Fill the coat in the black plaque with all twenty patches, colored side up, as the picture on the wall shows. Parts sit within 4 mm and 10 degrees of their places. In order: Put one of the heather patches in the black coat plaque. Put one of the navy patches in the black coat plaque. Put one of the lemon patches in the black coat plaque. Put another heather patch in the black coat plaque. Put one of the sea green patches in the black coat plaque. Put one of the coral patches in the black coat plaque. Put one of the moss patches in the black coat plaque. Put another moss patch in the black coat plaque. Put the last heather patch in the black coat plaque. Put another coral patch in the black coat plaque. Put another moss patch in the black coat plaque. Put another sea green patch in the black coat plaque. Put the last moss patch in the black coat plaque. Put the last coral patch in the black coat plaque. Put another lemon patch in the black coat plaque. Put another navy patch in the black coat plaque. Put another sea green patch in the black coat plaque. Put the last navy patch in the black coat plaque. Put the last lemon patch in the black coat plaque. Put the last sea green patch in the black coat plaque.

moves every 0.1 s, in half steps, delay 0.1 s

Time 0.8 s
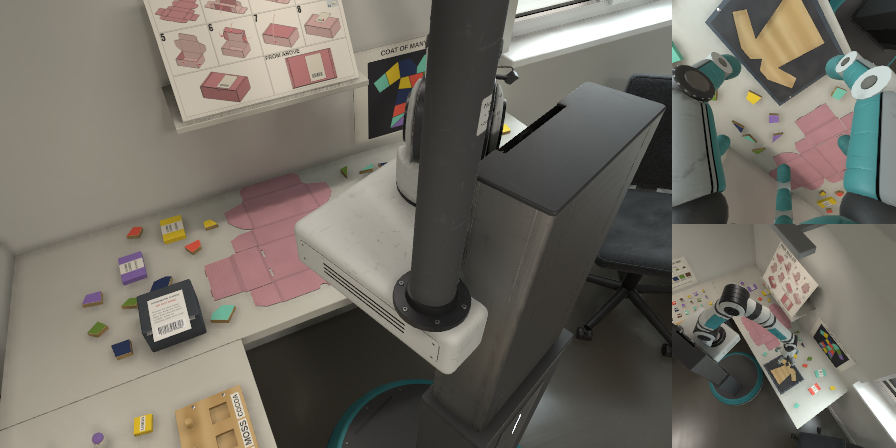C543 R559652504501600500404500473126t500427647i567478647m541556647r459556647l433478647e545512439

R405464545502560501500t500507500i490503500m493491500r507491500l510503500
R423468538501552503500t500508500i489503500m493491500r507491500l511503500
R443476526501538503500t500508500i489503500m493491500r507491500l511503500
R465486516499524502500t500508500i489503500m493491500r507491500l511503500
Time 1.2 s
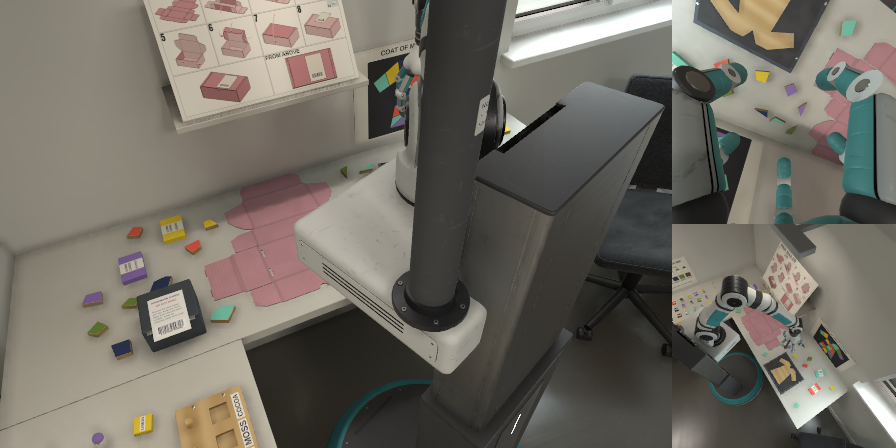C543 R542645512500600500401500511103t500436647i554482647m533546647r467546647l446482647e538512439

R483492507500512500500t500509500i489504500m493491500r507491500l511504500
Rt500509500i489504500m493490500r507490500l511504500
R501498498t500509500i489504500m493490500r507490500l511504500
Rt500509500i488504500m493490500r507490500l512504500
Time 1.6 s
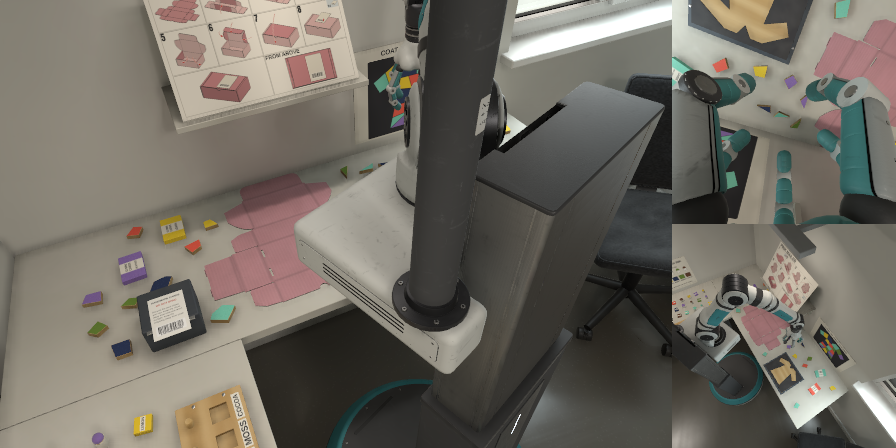C543 R539645514501600500401501516078t500446647i542486647m525535647r475535647l458486647e537512440

Rt500510500i488504500m493490500r507490500l512504500
Rt500511500i494502500m496495500r504495500l506502500
Rt500511499i494502499m497495499r503495499l506502499
R501498496t500511499
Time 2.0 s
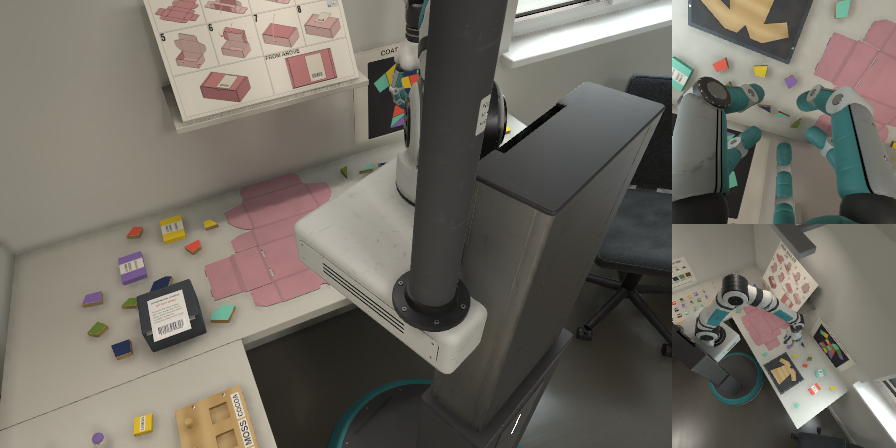C543 R539645514500600500401500516056t500459647i532490647m519527647r481527647l468490647e537512440

Rt500506499i498501499l502501499
Rt500502499i494502498m496495498r504495498l506502498
Rt500500501i499500500m499499500r501499500l501500500
Rt500503501
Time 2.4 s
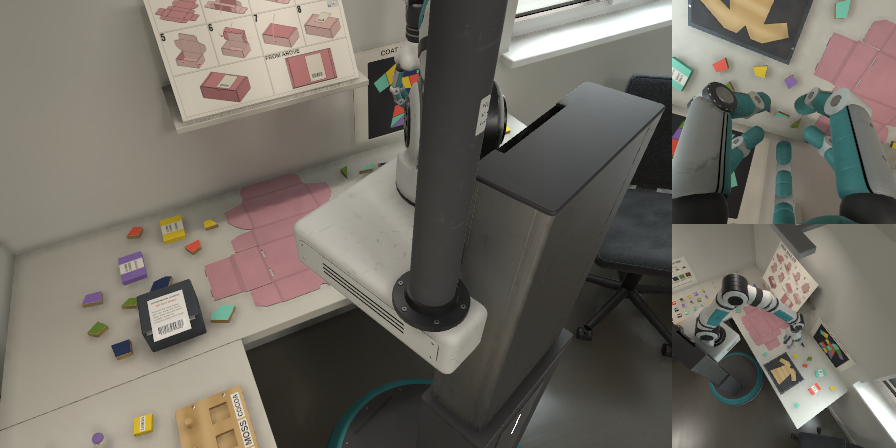C543 R540644514500600500401500516046t500465646i527491646m517523646r483523646l473491646e537512439

Rm501502501r499502501
Rt500501499i499500500m500500501r500500501l501500500
R501502498t500503499i496501499m497497499r503497499l504501499
R501512498t500502500i501500500m500501500r500501500l499500500e501514498
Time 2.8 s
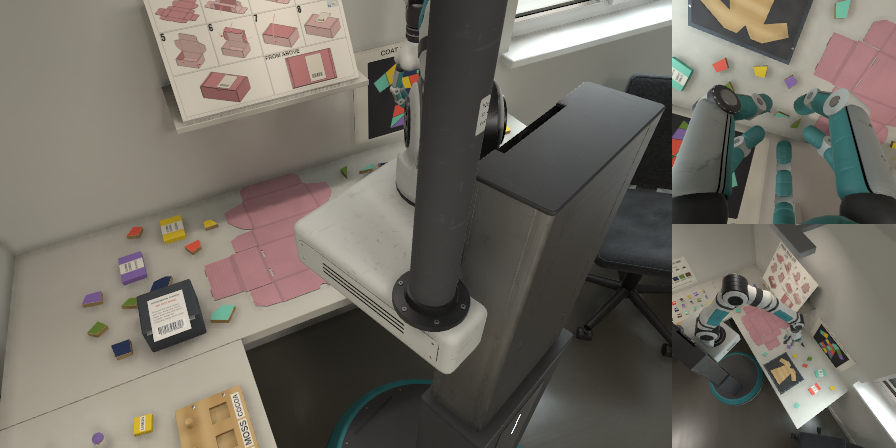C543 R540645514500600500401500516045t500467646i527491646m517524647r483524647l473491646e537512440

R501522498m501501500r499501500e501526498
R501530496e501534498
R501536498e500538500
R501546498e501544503
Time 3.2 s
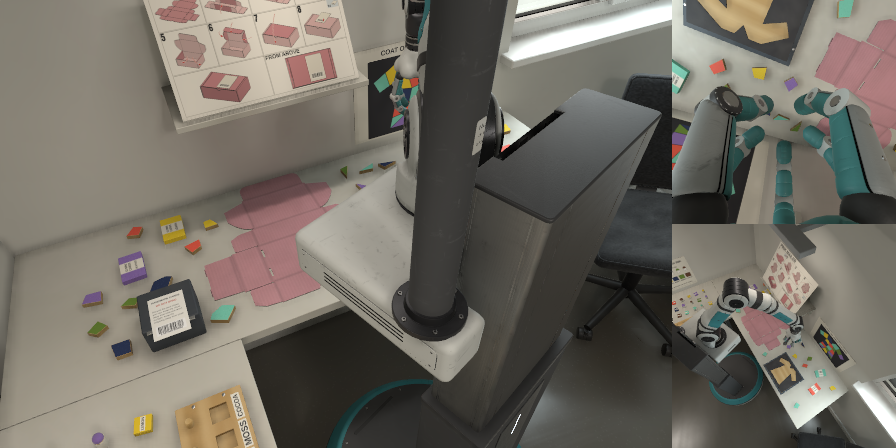C543 R540652514500600500401500516045t500469647i529491646m518524646r482524646l471491646e537519440

R501552498e502548507
R501548498e501544503
R501540498e500542500
R501538498e501540498
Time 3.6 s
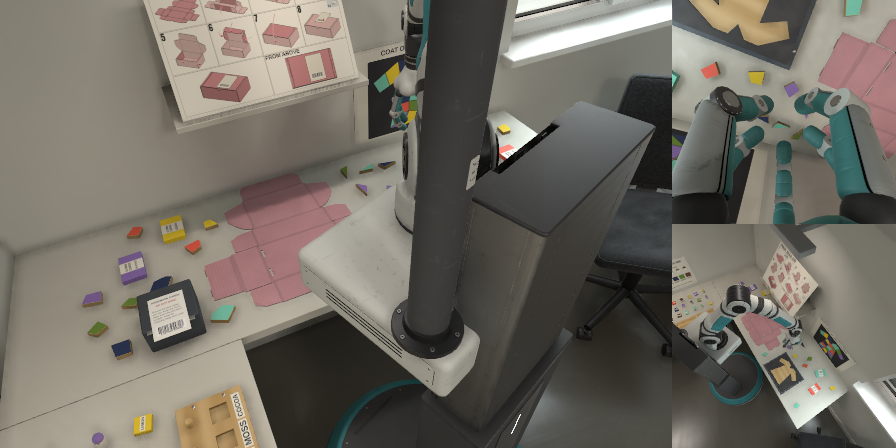C543 R540662514500600500401500516045t500469647i529491646m518524646r482524646l471491646e537529440

R501538496e501540498
R501540496e500542500
R501538498e501542498
R501540498e500542500
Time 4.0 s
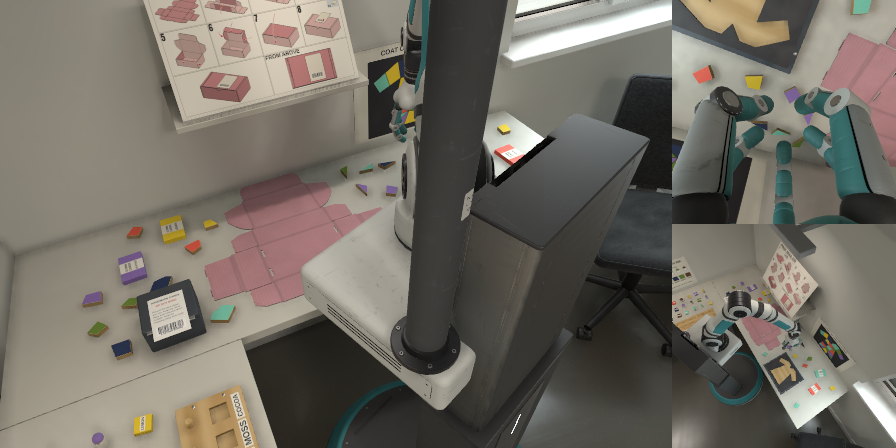C543 R540671513500600500401500516045t500469647i529491646m518524646r482524646l471491646e537538440

R501538498e500540500
R501542498e501540503
R501540498e502540501
R501536498e501540498
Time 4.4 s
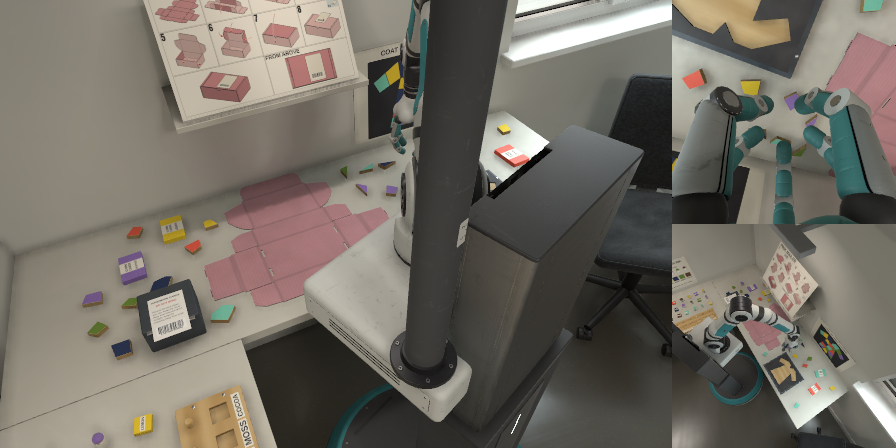C543 R540680514500600500401500516045t500469647i529491646m518524646r482524646l471491646e537547441

R501538498e501540498
R501538498e501540498
R501538498e501540498
R501538498e501540498
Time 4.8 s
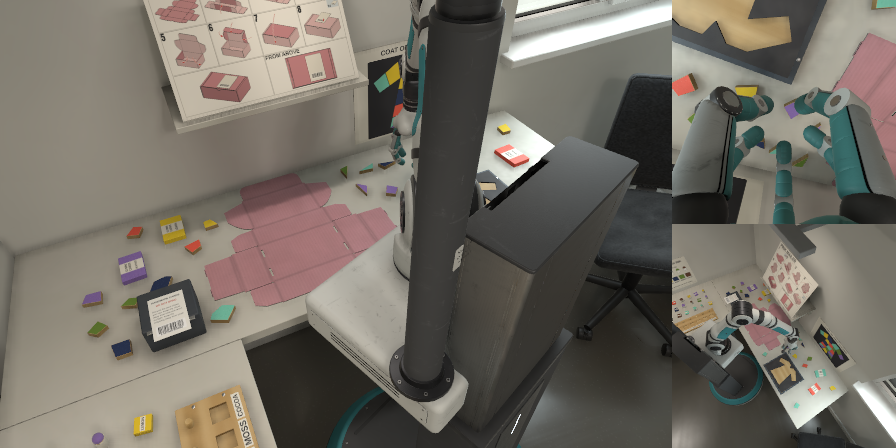C543 R540689514500600500401500516045t500469647i529491646m518524646r482524646l471491646e537555440

R501542498e500542500
R501542498e500542500
R501540498e500542500
R501538498e501540498
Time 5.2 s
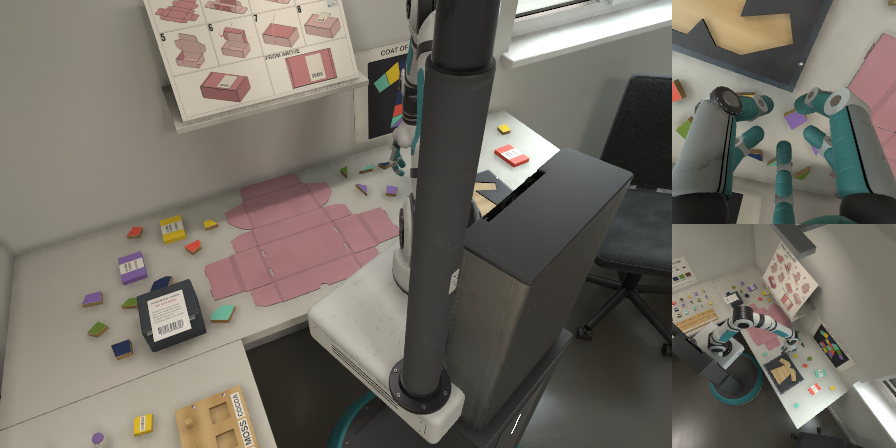C543 R540698514500600500401500516045t500469647i529491646m518524646r482524646l471491646e537565440

R501538498e501540498
R501538498e501540498
R501534498e501540496
R501526498e501536492
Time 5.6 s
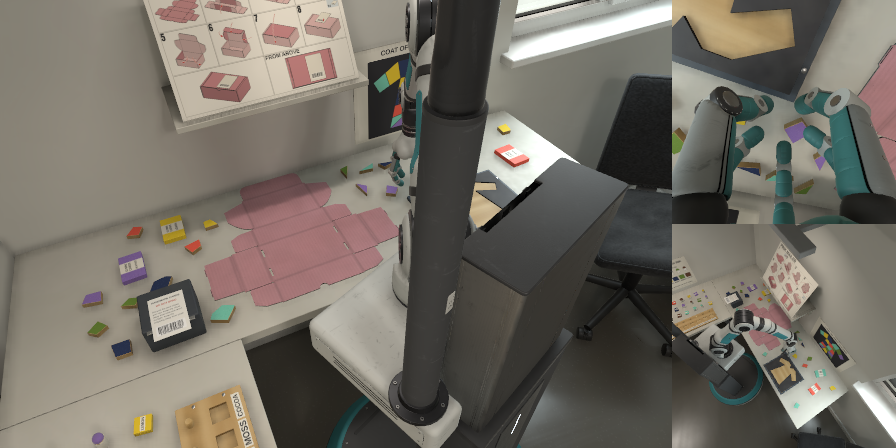C543 R540707514500600500401500516045t500469647i529491646m518524646r482524646l471491646e537573440

R501516498e500524494
R501508498
hold
hold
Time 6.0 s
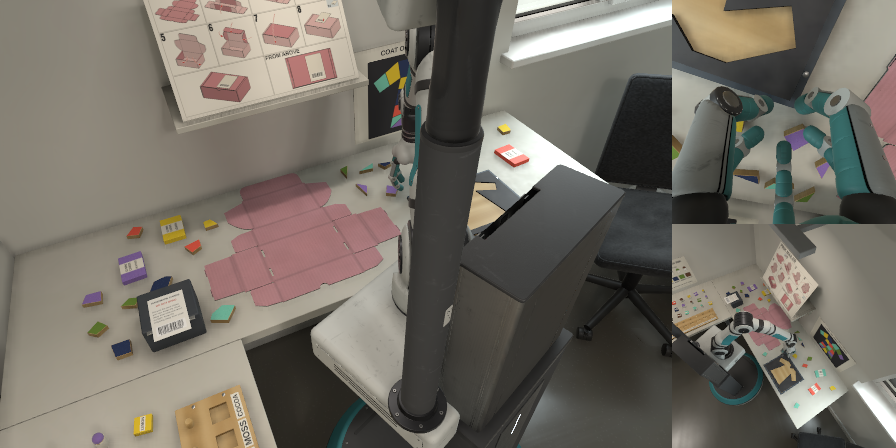C543 R540709514500600500401500516045t500469647i529491646m518524646r482524646l471491646e537577439

hold
R472496508
R443496519
R434506523501500503500
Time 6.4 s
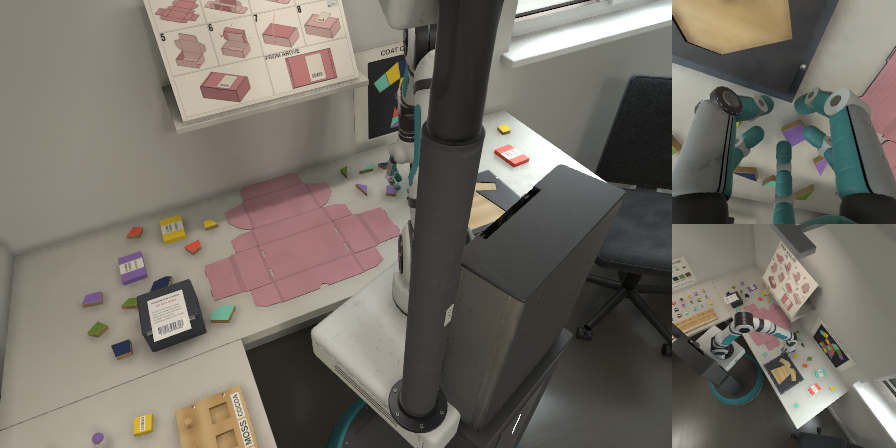C543 R534709516500600500401501516045t500469647i529491646m518524646r482524646l471491646e535577440

R441518519
R467514512
R489506503
hold
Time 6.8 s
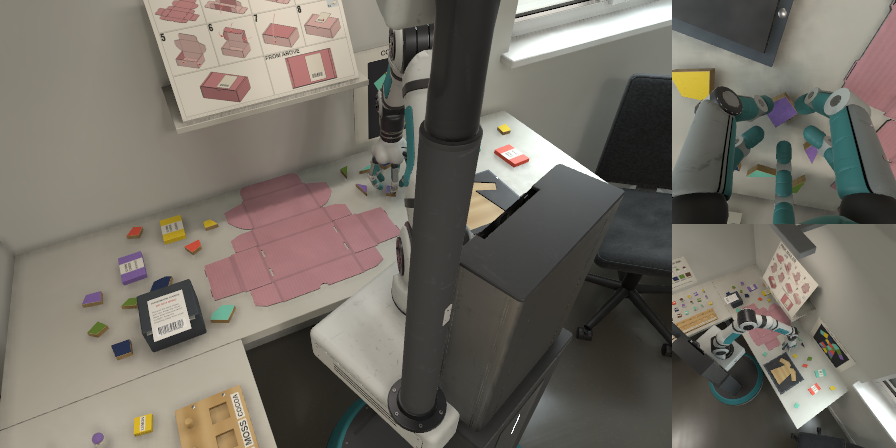C543 R526711519500600500401500516045t500469647i529491646m518524646r482524646l471491646e531580444

hold
R503514499
R503530499
R503532499
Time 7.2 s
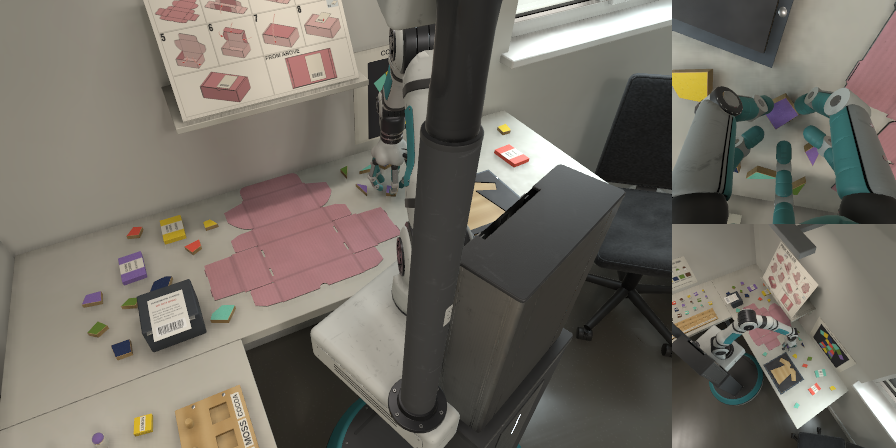C543 R526715519499600500401499516045t500469647i529491646m518524646r482524646l471491646e531581445

R503522499501500498500
R501510498
hold
R501498498
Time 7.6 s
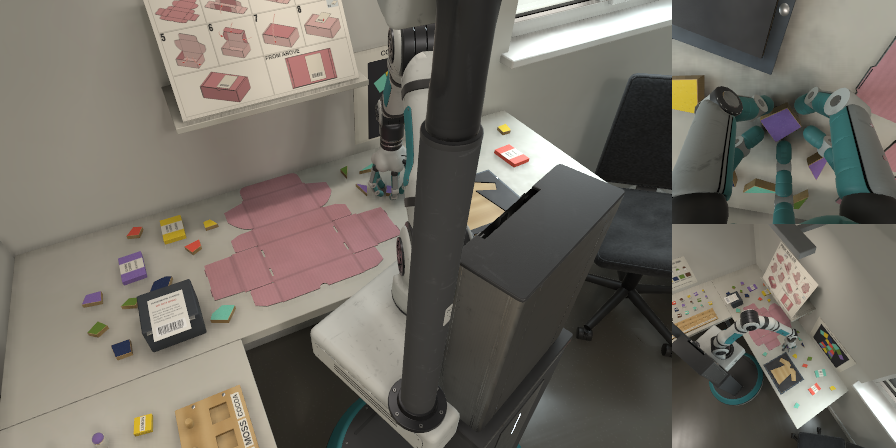C543 R526718519500600500401500516045t500469647i529491646m518524646r482524646l471491646e531582447

Rt500502500i499500500m499499500r501499500l501500500
Rt500505500i496501500m497496500r503496500l504501500
Rt500505500
Rt500505500i496501500m497496500r503496500l504501500
Rt500505500i496501500m497496500r503496500l504501500
Rt500505500i496501500m497496500r503496500l504501500
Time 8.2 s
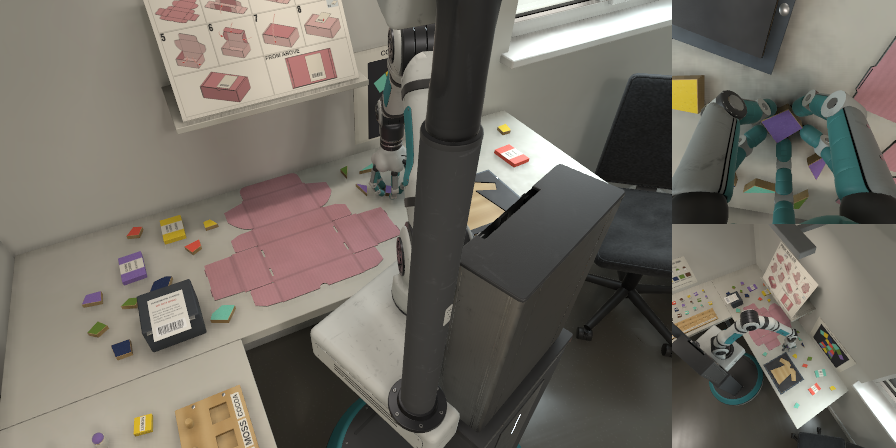C543 R526718519500600500401500516035t500475647i525492646m515520647r485521647l475492646e531582447

Rt500500499i496501500m497496500r500500499l504501500
Ri498501500m500500499r500500499l504502500
Rt500505498i497501499m497496498r503495498l503501499
Rt500507498i496501498m497496497r504494498l504501498
R501496498m497495498
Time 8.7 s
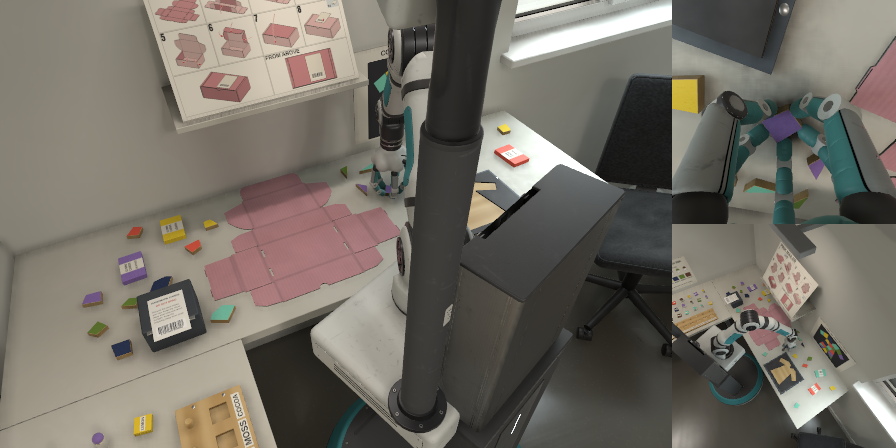C543 R526718519500600500401500516032t500476647i523492647m513519647r486520647l477493647e531582447

R501488498i496501498
R501476498l504501498
R501464498t500505498r502495498
R501458498
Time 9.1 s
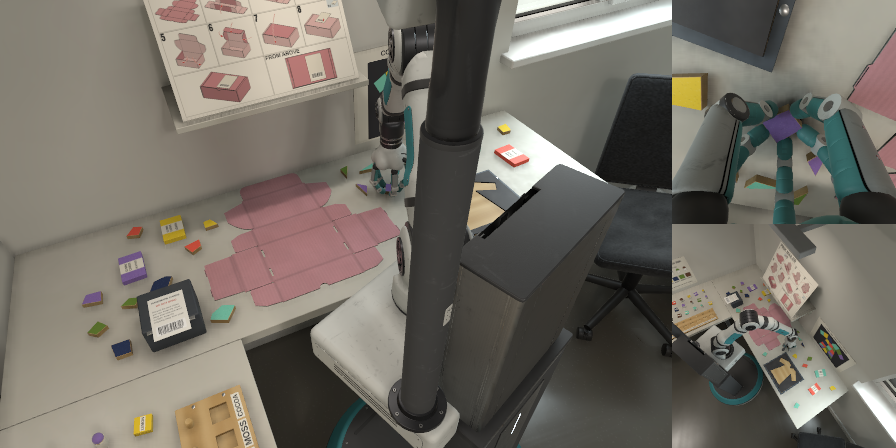C543 R526715519500600500401500516031t500476647i523493646m513519647r487520647l477493647e531580445

R501470498
R501488498
hold
hold
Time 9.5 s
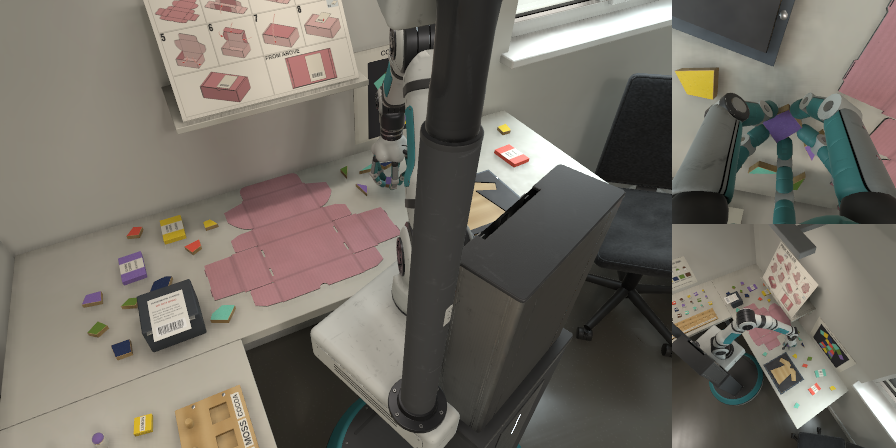C543 R526710519500600500401500516031t500476647i523493646m513519647r487520647l477493647e531579443

R515498499
R532498498500498500500
R560498496500496500500m499495498r501494498
R587498499500492500500
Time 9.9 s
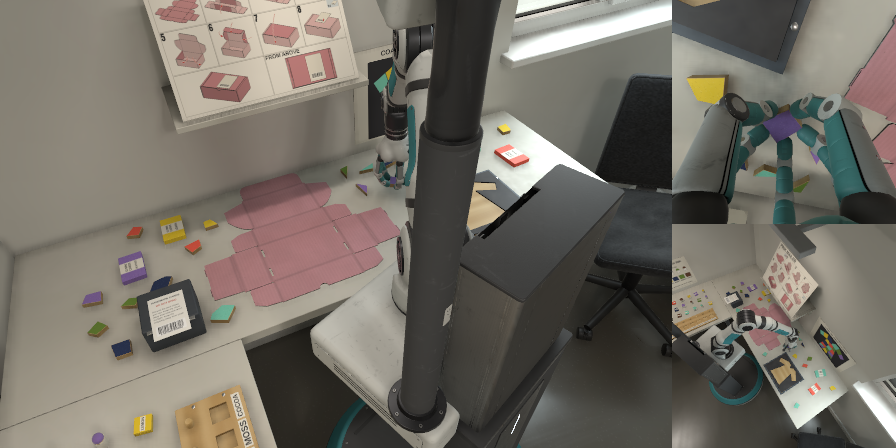C543 R533710519500600500401500515031t500476647i523493646m513519647r487520647l477493647e534579443

R614498499500490500500
R629500498500490500500
R635500498500488500500
R637498498500488500500
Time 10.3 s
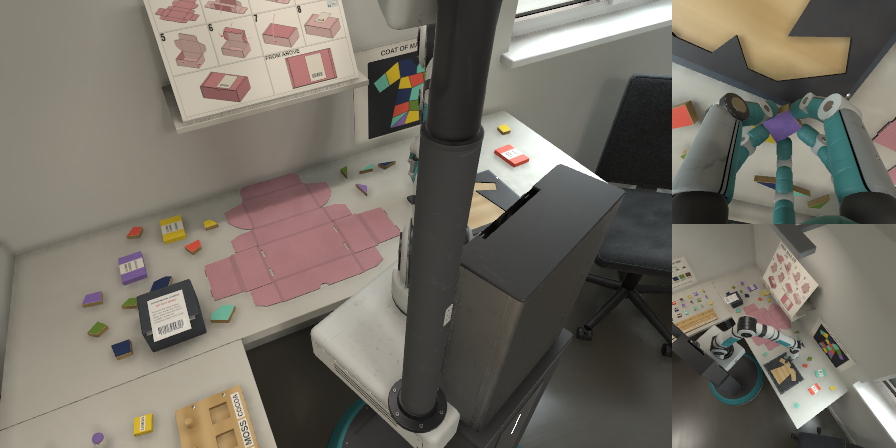C543 R559710519499600500400499507031t500476647i523492646m513519647r486520647l477492647e545580443

R637498498501488498500
R632500496501488498500
R615498495501490498500r501495498l505501497
R595498497501492498500
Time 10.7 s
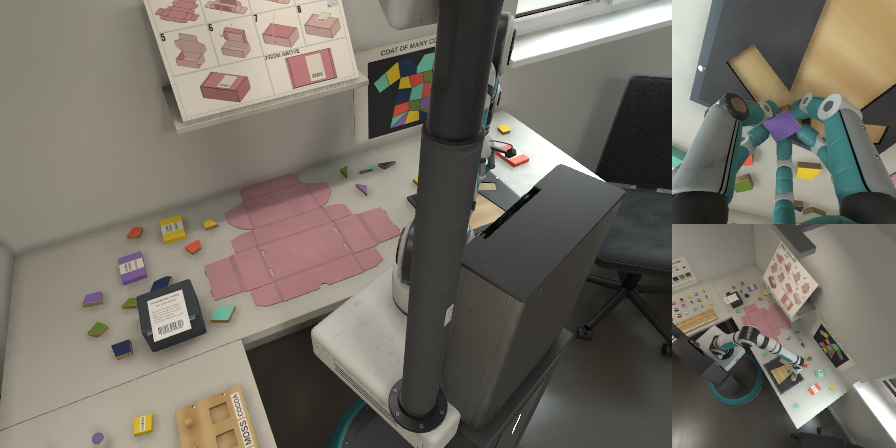C543 R587710519499600500400499498031t500476647i523492646m513519647r486520647l477492646e557584445

R566502498
R539508498501496498500
R515512499
R503514499
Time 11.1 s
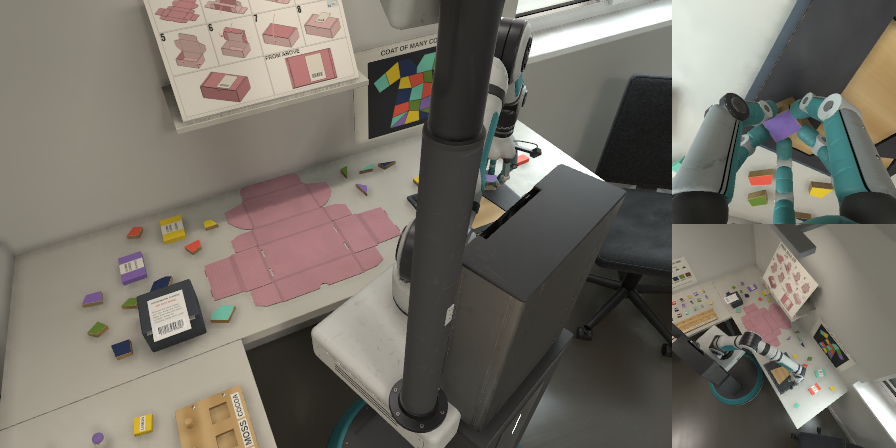C543 R597712518500600500400500495031t500476647i523492646m513519647r486519647l477492646e562587446

R498510499
R498508499t500504499m500497499r500496499l504501499
Rt500501500i499500500m500499500r500499500l501500500
Rt500499500i501500500m500501500r500501500l499500500
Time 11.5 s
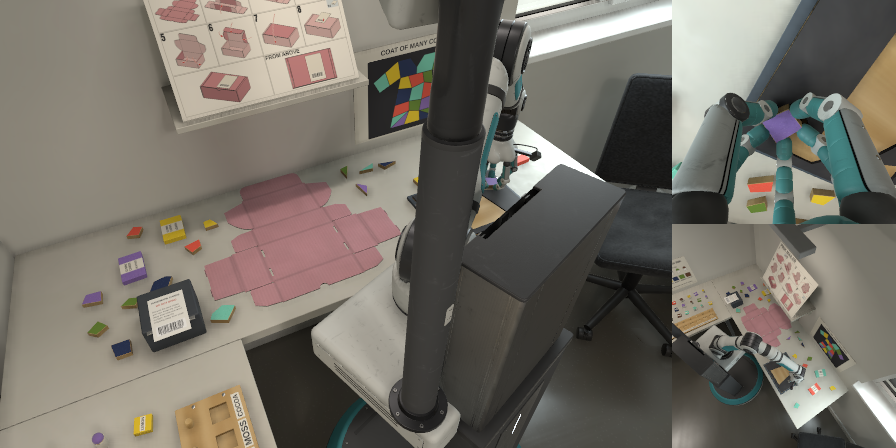C543 R597714519500600500400500495032t500476647i523492646m513519647r486520647l477492646e563588447

hold
Ri501500500m501501500r499501500
Rt500499500i501499500l499499500
Rt500497500i503499500m502502500r497502500l497499500
Rt500495500i504499500m503503500r497503500l496499500
Ri503499500l497499500
Rt500498499m502503500
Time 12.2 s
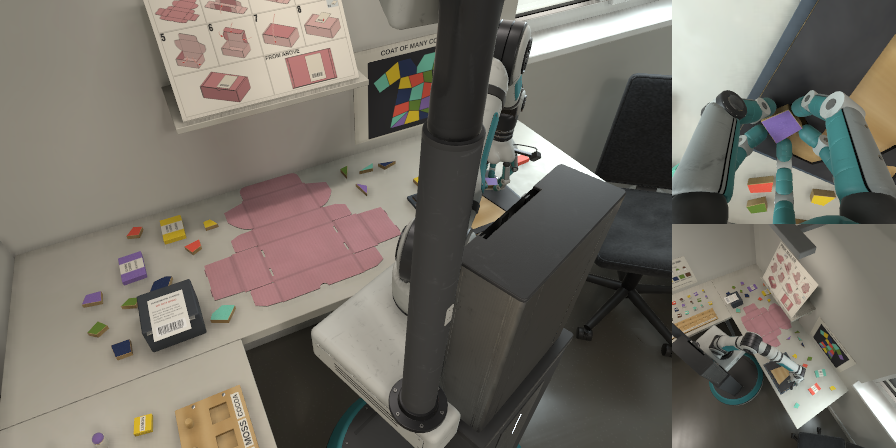C543 R597714519500600500400500495040t500471647i527491647m515522647r484523647l473491646e563588447

hold
Rm501501500
Rt500501500
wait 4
R499498497
hold
hold
R498498499497500503500
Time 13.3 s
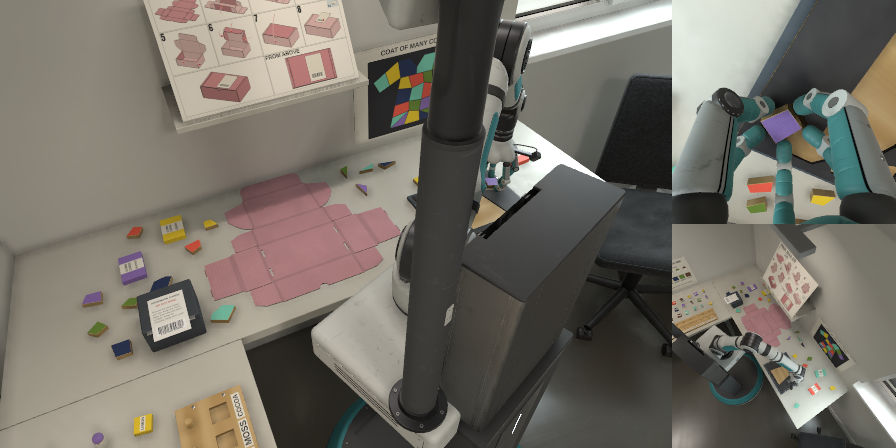C543 R597714519500600500400500495043t500471647i528491647m517524647r483524647l472491646e563588447

R500494500490500511500
R500492500483500520500
R498490499479500525500
R496492499481500525500
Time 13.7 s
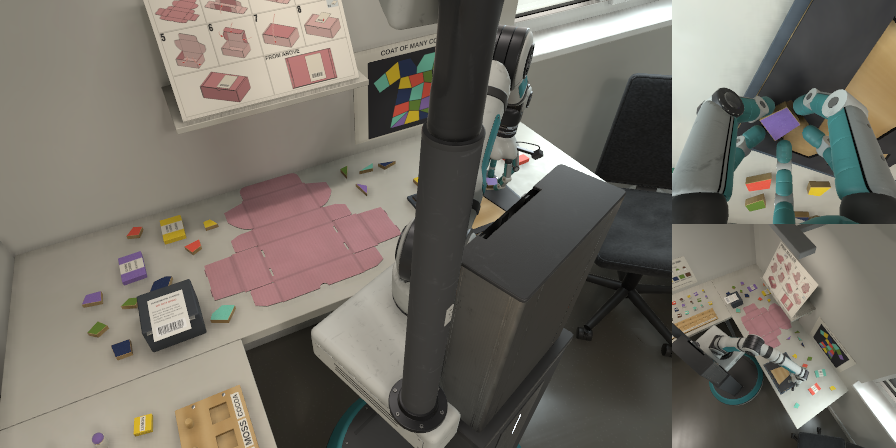C543 R597713519487599489401487496043t500471647i528491647m517524647r483524647l472491646e566593450

R497494495488500517500
R497496491
R497498491
R496498492
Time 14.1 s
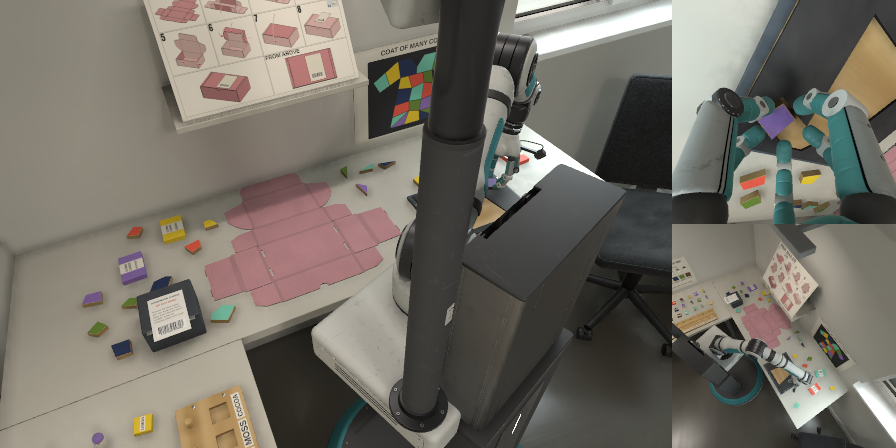C543 R596712517480597484402479496043t500471647i528491647m517524647r483524647l472491646e568596452

hold
R496498494
hold
R499498497
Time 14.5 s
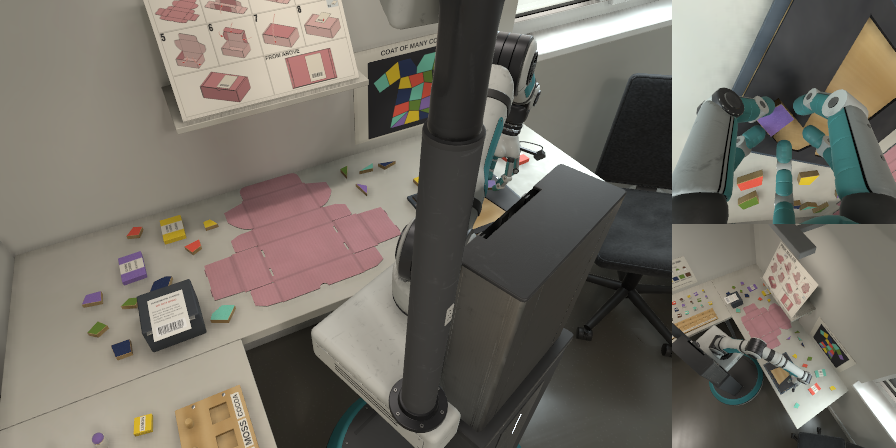C543 R595712517480597484402479497043t500471647i528491647m517524647r483524647l472491646e568595451

R502498501
R505498504
hold
hold
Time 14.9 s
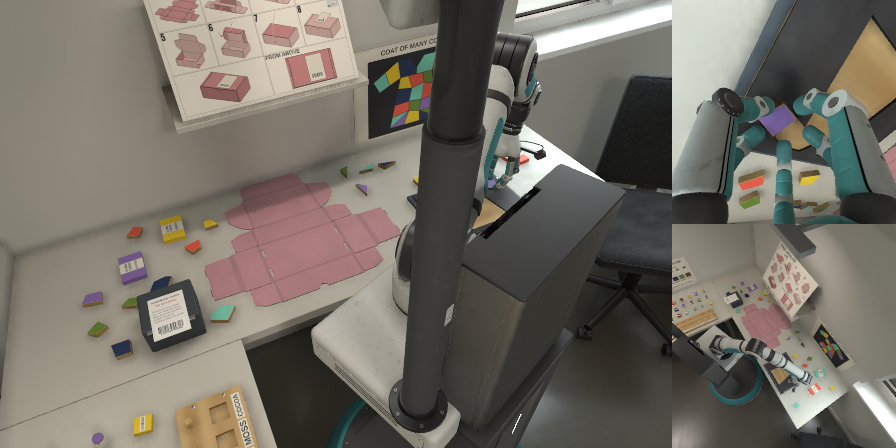C543 R596712517480597484402479496043t500471647i528491647m517524647r483524647l472491646e568596452

hold
R499488497
R498478499t500502500i498501500m499498500r501498500l501500500
R489478503501502498500t500504500i496501500m498496500r502496500l504501500
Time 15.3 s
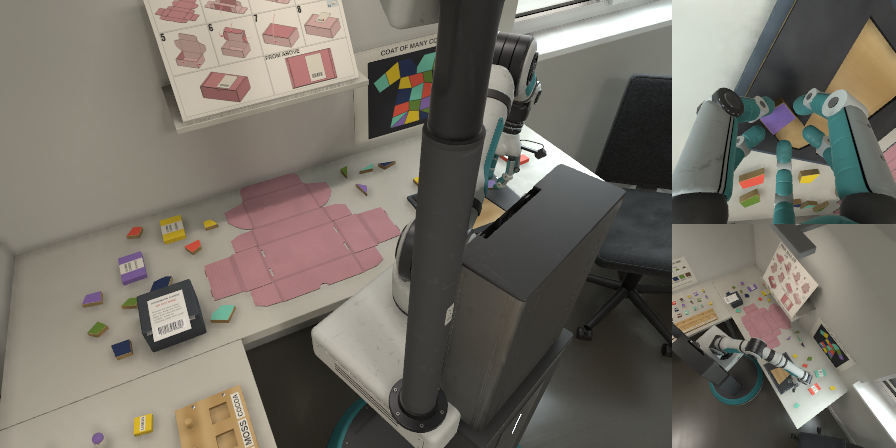C543 R596710517480597484402479497042t500471647i528491647m517524647r483524647l472491646e568595451

R474486508501502496500t500503499i495502498m497496498r503495498l504501499
R451492520501502496500t500501500i499500500m499499500r501498500l500501500
R431496532504506495500t500501500i499500500m499499500r501499500l502501500
R407498541505508491500t500503499i497501499m498497499r503497499l503501499
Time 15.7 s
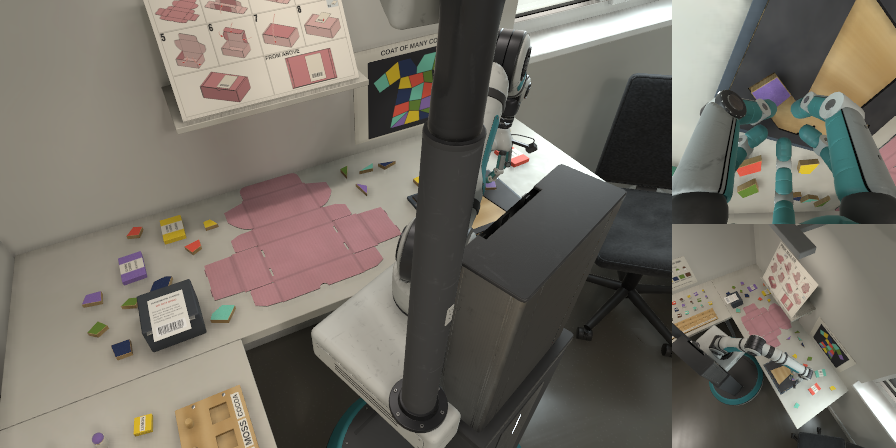C543 R587708522483597486402482499035t500474646i525492646m515521646r485520647l474492646e562593452

R390498546506508489500t500501500i500500501m500499500r501500500l500500501
R383498550508508490500l501500500
R383498550507510492500i501500501m501501501r499501501l500500501
R383498550507510492500
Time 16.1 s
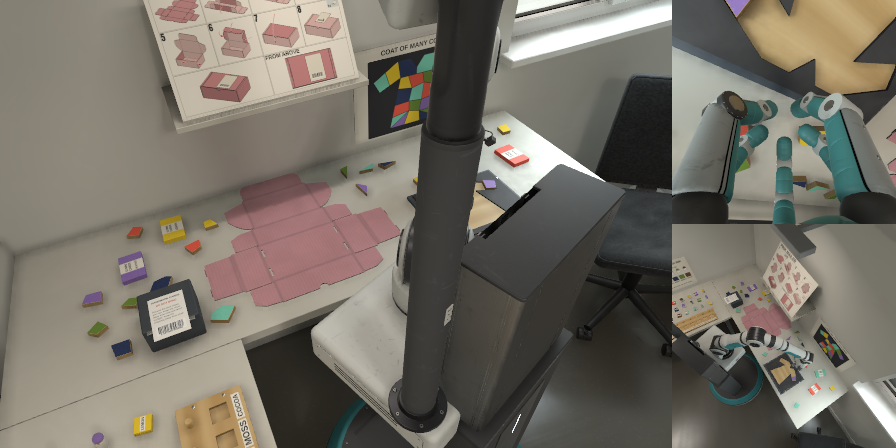C543 R562708533490599491401490505033t500475646i524492647m515520646r486520647l476492646e550591455

R384498553508508490500
R385496551508508490500
R388498548507510492500
R402498542508508494500
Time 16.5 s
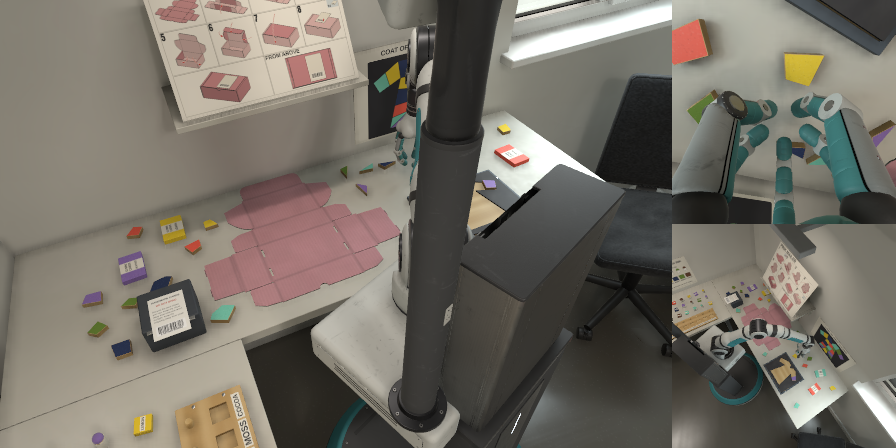C543 R538708544497600496401497511034t500475646i524492647m515520647r486520647l476492647e537594459

R422500532506506496500
R449508521505504497500
R469518511503502499500
R486514504
